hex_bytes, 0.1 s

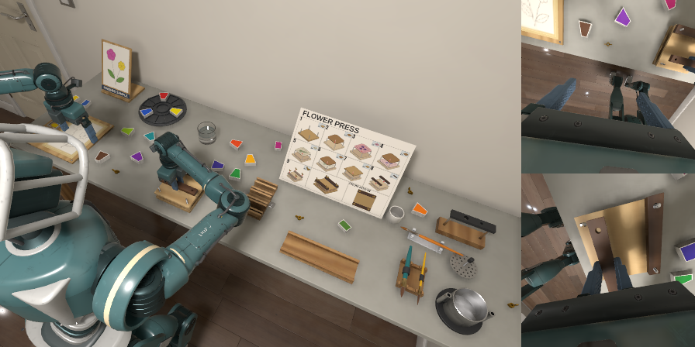R -257 950 696, 0 100 0, 42 0 91, 23. L -549 756 746, 0 100 0, 91 0 -42, 110. Base. Camera 1046, 3 78 62, 100 -4 0

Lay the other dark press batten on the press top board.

81D7A8806800800800FFF800800800800800800000800800800
